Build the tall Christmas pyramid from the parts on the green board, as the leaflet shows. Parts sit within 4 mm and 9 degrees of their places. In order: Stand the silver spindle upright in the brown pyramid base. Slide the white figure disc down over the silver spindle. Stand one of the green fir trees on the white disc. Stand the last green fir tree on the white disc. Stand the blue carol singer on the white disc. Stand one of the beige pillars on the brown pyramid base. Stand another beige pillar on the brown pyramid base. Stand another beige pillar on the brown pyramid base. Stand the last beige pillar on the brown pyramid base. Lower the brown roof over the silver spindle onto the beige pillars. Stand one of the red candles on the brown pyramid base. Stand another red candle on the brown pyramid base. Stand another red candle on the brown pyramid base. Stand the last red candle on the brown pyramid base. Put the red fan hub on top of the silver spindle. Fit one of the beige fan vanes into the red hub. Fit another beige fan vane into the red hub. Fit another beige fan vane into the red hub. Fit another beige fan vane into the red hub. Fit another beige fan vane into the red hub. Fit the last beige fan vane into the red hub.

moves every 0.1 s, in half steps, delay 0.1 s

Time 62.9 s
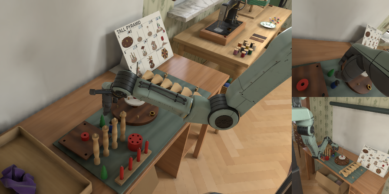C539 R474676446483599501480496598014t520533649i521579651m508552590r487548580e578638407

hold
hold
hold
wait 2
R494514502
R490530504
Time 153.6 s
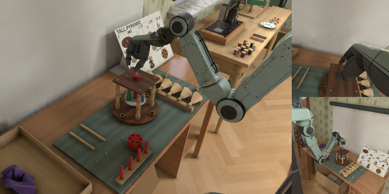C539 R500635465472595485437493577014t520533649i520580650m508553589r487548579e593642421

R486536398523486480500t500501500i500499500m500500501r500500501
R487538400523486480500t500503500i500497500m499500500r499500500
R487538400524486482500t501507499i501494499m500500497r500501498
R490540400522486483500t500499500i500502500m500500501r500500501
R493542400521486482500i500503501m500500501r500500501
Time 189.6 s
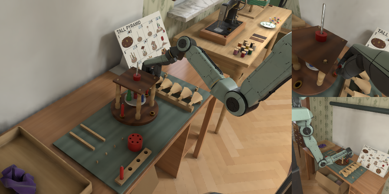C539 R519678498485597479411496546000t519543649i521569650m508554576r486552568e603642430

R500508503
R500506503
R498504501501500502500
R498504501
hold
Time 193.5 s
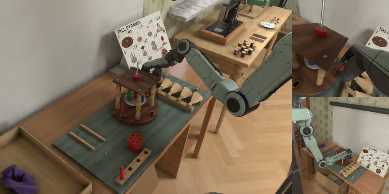C539 R519680498484596479412495546013t519534648i520579651m508552589r486549580e603642429

R500498500
hold
hold
R503482503
R506464510500504500500
R510458521498514501500
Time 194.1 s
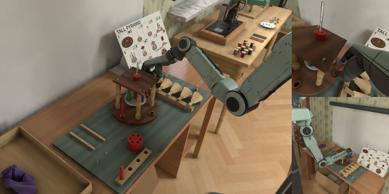C539 R519677499484596479412495547013t519534648i520579650m508552589r486549580e603642430

R512462526498526501500
R514470528498534501500
R511478528496536501500
R505486527496536501500
R501490526498538501500
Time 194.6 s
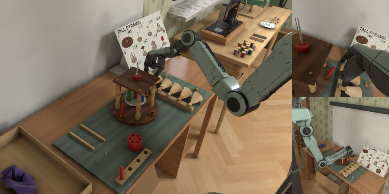C539 R522668506477596482428496569013t519534648i520579650m508552589r486549580e604642430

R494496521498538501500
R489498518498536501500
R486500520498536501500
R483502520498536501500
R483502520498538501500
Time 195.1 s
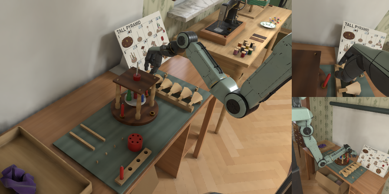C539 R520668513470595489456497590013t519534648i520579650m508552589r486549580e603643428

R482502519498538501500
R480502520498536501500
R477502522498536501500
R476502524497538503500
R474502525497536503500
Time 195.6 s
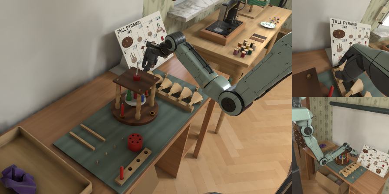C539 R514668519466594498490499600013t519534648i520579650m508552589r486549580e597641429

R477500522498528501500
R485500516499520498500
R492500507500512500500
R497498503
R500500500500500500500
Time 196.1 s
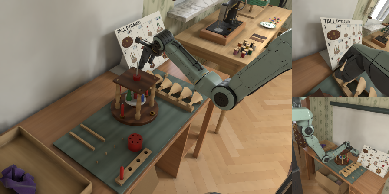C539 R509668523466594504511500599013t519534648i520579650m508552589r486549580e590638433

hold
hold
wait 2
R505500496496492498500
R508502491493484498500
R511504485489478496500
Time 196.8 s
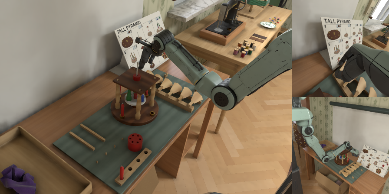C539 R510669523466594501508501600013t519534648i520579650m508552589r486549580e590638433

R514506480486472496500
R514504480485470497500
R513504478483468496500
R513502481483468496500
R513504481483470496500
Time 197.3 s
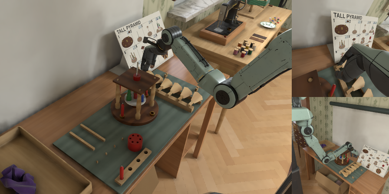C539 R513670517471594482483514598013t519534648i520579650m508552589r486549580e593638436

R513504478485470497500
R513504478485470497500
R513506478483470496500
R511510480485472495500
R504518480490482498500
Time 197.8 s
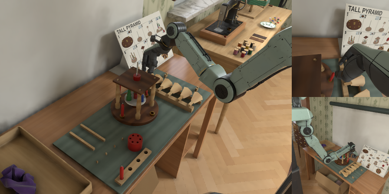C539 R518671510483591461457529585013t519534648i520579650m508552589r486549580e593636441

R500522484496492498500
R499516490
hold
hold
hold
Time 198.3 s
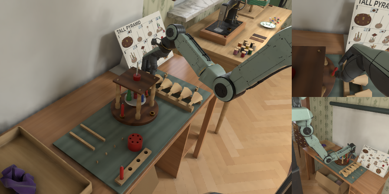C539 R518675506488589456450533580013t519534648i520579650m508552589r486549580e593635442

hold
hold
hold
R498512494
R495526488i500498500
R495530485498500501500t500501500i500497499
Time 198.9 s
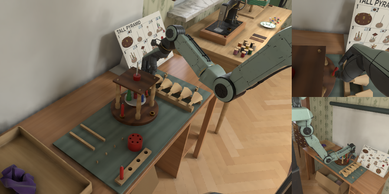C539 R518677506488589456450533580013t519534648i520579650m508552589r486549580e593636441

R497524487t500506499i501492498m500500499r500500498
R498516491t500502500i500497500m500500501r500499500
Rt500503501i500497501
R500502500t500502501i500498501r500500501
R500502500t500503500i501495500
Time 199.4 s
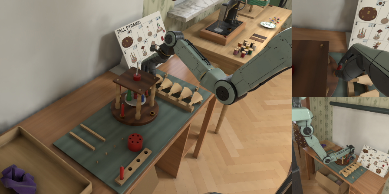C539 R517681503488589455450533580007t519537649i521573650m508552590r487548580e594637439

Rt500505500i501494500
Rt500505500i501495500
Rt500502499i500498499
Rt501508497i501491496m500500498r500500498
Rt501515495i502484494m500499496r500500496
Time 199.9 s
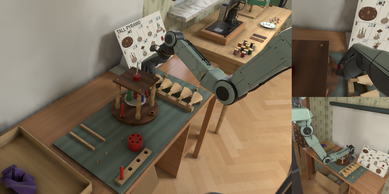C539 R517681503488589455450533580002t520540649i522569651m508552590r486549580e594637439

Rt502519494i503481493
Rm500500496r500500496
Rm500500496r500500497
Rm500500496r500500497
Rm500500496r500501497
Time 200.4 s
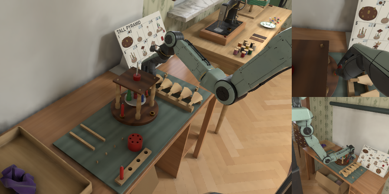C539 R517682503488589455450533580000t520541648i522568650m508552584r487549574e594637439

hold
R502498496504500502500m500500496r500501497
R502496493511500504500
R504494489515500505500m500500497r500501497
R504496486519500507500
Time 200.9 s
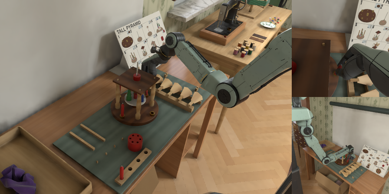C539 R517681503486591460449528581000t519541648i522568650m508552578r486550570e595638436

R504496486522500507500m500501498r500501498
R505498485522500507500
R505498485522500507500
R505498485522500507500m500501499r500501499
R504500486519500507500
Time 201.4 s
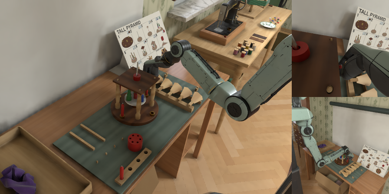C539 R518680500480596480448507585000t519541648i522568650m508553576r486551568e602643425

R502502490515500505500
R500502494508500503500
R500502497
hold
hold
hold
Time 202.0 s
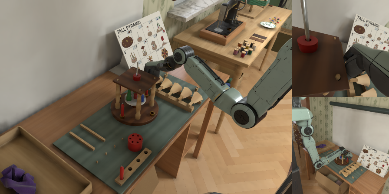C539 R519680498476597489448497586000t519541648i522568650m508554576r486552567e607645418

R500502500t504526490i505475489
R500504500t504528489i505474488
R500506500t504528489i505473488
R500506500
R500508500
R500508500
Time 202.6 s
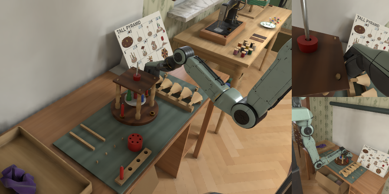C539 R519680498476596489448497586000t519542648i523568650m508554576r486552567e607645418

hold
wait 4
R500508500
R500510500
R502510499497500500500
R502510499
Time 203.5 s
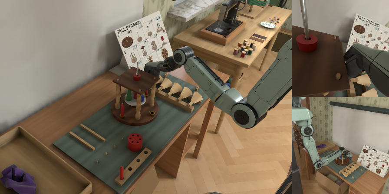C539 R519681498476596489448497585000t519542648i523568650m508554576r486552567e607645418

R500510500
R500512500
R500512497
hold
hold
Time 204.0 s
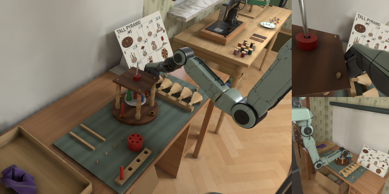C539 R519682498476596488448498586000t519542648i523568650m508554576r486552567e607645418

R500508500t505527489
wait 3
Rt503514496i502486495
R500506500t500499500i500499500
Ri500501500
hold
R502500499t500500499i500501500
R503490500t500499500
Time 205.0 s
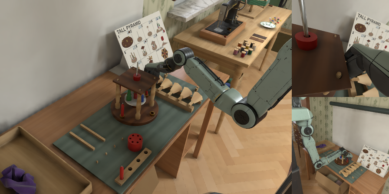C539 R519683498476596488448498586002t519540648i523570650m508554576r486552567e607645418

R501484502t500495500i499505500m500500501r500500501
R501482502t500492500i498509499m500499506r500498505
R501488502t500494500m500499507r500498506
Rt500498501i499504500r500499506
Rm500498505r500499507
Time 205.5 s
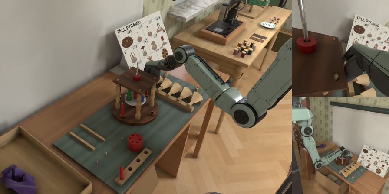C539 R519679498476596488448498586013t519534648i521578650m509553581r486550571e607645418

Rm500498505r500499506
Rr500499505
Rm499500503
Rm499501502
hold
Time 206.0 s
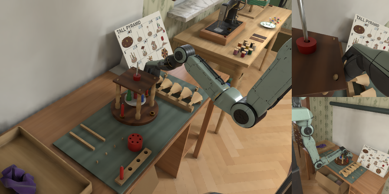C539 R519679498476596488448498586012t519534649i521579650m508551588r487549580e607645418

R500496500m500501501
R504482502m500501501
R512464505m500501501
R532448509
R552436511
R566428509502498499500
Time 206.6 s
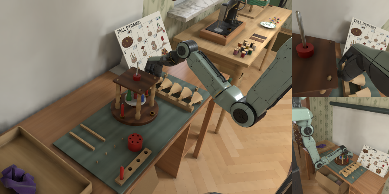C539 R523672500476596488448498586012t519534649i521579650m508552589r487549580e607645419

R568426499503494497500
R551434464509486495500
R524446427516480491500
R499462401521476487500
R482476391521472487500
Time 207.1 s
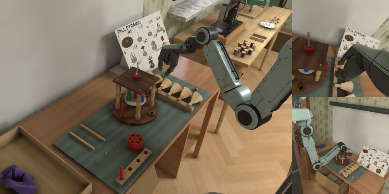C539 R537654493480598494441493580012t519534649i521579650m508552589r487549580e612646415

R475484389521472487500
R474486390522472489500
R475488395521474490500
R475492400519476491500
R474498406516476491500
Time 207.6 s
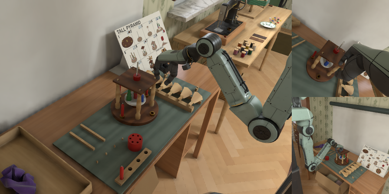C539 R531649465490599511422485561012t519534649i521579650m508552589r487549580e620648403

R475502410515478493500
R475506413515480493500
R475510413515482493500
R473512414513482494500
R471516414513482494500
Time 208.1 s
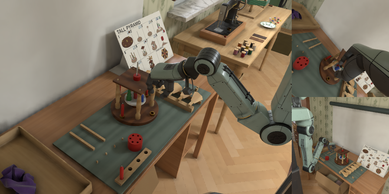C539 R525649441495596526411483542012t519534649i521579650m508552589r487549580e626647401

R469522413513482494500
R467526410512482492500
R463532405512482492500
R461538404512482495500
R461542404512482495500
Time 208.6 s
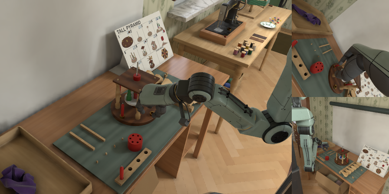C539 R516655417496592539404485525012t519534649i521579650m508552589r487549580e623647403

R461542404513484494500
R462540404512484492500
R462540404510482494500
R463540405510482494500
R463540408512484495500
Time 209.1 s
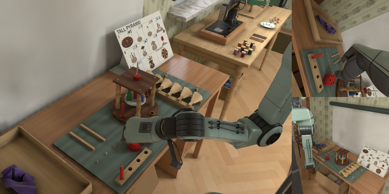C539 R505666390494587550401489508012t519534649i521579650m508552589r486549580e612647399

R464538412512484495500
R472536434509486495500
R484534472
R492526499499498498500
R498512507
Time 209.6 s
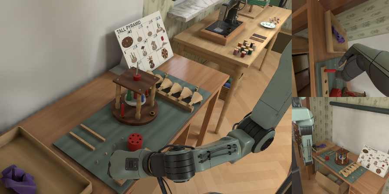C539 R497677372492581558400493495012t519534649i521579650m508552589r486549580e603645391

hold
hold
hold
hold
hold
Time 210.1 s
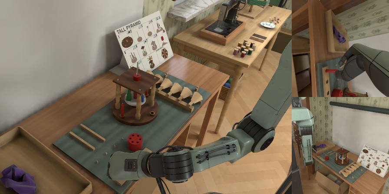C539 R497678372492582557400494495012t519534649i521579650m508552589r486549580e603645391

hold
R499508508
R497518515498498501500
R496528522
R497532524t500502500i500498500
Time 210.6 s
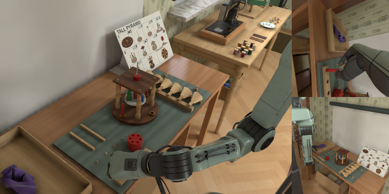C539 R497680374491582556400493494012t519534649i521579650m508552589r486549580e604646392

R497528521t500505499i500496499
R498520513t500502500i499498500
R498510507t500504500i500496500
R500504503t500504500i500496500
R500502503t500505500i501495500
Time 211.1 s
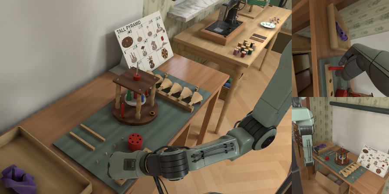C539 R496686378491582556400493494008t519537649i521576650m508552589r486549580e606646394

Rt500505500i501495500
Rt500505500i501496500
Rt500503499i500496499
Rt501510496i501490496m500500497r500500497
Rt502517494i503483494m500500496
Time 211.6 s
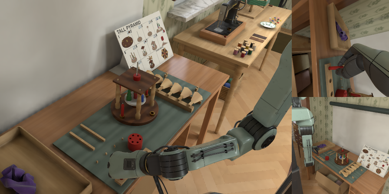C539 R496687379491582556400493494001t519542649i522571651m508552589r487549580e606646394

Rt502519493i503483493r500500496
Ri503482494m500500496r500500497
Rm500500496r500500497
Rr500500497
Ri503482493m500500496r500501497
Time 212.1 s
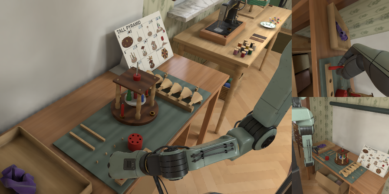C539 R496687379491582556400493494000t519543648i522570650m508552583r487549575e606646394

hold
R500498500m500500496r500501497
R500482500
R501462502m500501497r500501497
R504444510500496500500
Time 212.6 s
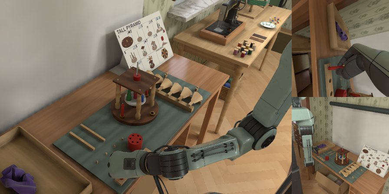C539 R496685379491582556400493494000t519543648i522570650m508553578r486550570e606646394

R508432525500492500500
R516430549500482500500t503518494m500501499r500501499
R525434571500474500500
R528438584500470500500
R529446586503470500500
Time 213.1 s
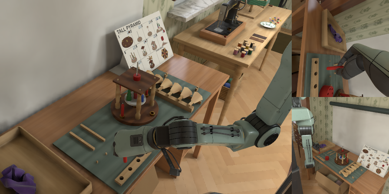C539 R499668389483582554402493481000t520543648i522570650m508554576r486552568e613647399

R528462581503472500500
R525478574502474499500
R525486571500476500500
R525492568501476502500
R524498564501478502500
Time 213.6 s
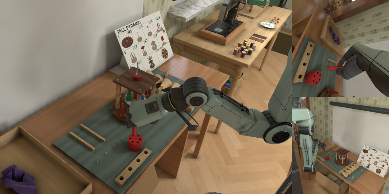C539 R506658410470582548411493456000t520543648i522570650m508554576r486552568e626647403

R522502563502478499500
R522506563502478499500
R524510561502478499500
R525512563500478500500
R527514564500478500500
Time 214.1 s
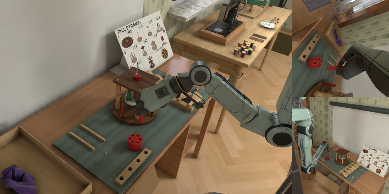C539 R512659427459582541422493437000t520543648i522570650m508554576r486552568e630647399

R526520567502478499500
R528524569502476499500
R532530573502474499500
R535536580502474499500
R536538585502472499500
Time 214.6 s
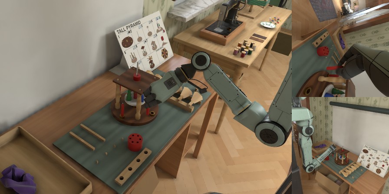C539 R519665445450581530439492421000t520543648i522570650m508554576r486552568e623647401

R535540583502472499500
R529540567500476497500
R516540537
R505530512500496497500
R500514500
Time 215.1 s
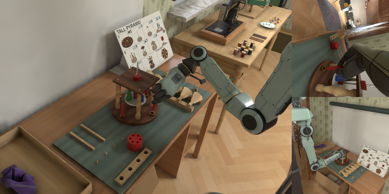C539 R527675464444581519458492410000t520543648i522570650m508554576r486552568e614647412

hold
hold
hold
hold
hold
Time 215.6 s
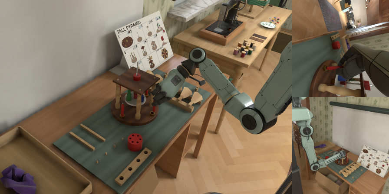C539 R527677464445581519458492410000t520543648i522570650m508554576r486552568e614647412

hold
R500504503497500500500
R498508504493500501500
R497508503
R494508500497500500500
R493506498
